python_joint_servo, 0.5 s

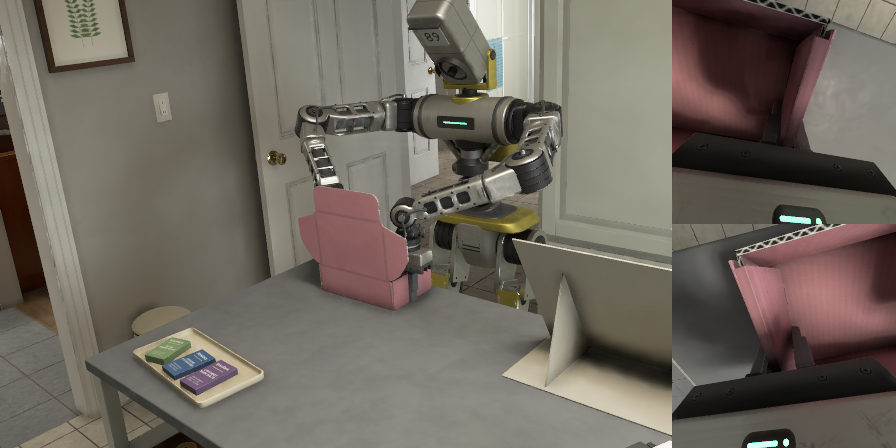R joints 96 25 -125 88 99 -58 58, 469 -125 886, 0 2 -100, -2 100 2, 22. L joints 81 25 -104 86 83 -72 65, 464 94 876, 0 0 -100, -2 100 0, 9. Torso joints 469. Base. Camera 1630 1032 1561, -67 -67 -31, -68 72 -9
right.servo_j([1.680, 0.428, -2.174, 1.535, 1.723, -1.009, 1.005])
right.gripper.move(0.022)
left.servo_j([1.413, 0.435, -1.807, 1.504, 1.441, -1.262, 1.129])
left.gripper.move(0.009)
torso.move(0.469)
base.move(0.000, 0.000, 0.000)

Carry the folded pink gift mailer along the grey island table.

right.servo_j([1.681, 0.420, -2.180, 1.528, 1.719, -1.023, 1.009])
right.gripper.move(0.007)
left.servo_j([1.414, 0.442, -1.806, 1.508, 1.441, -1.263, 1.124])
left.gripper.move(0.000)
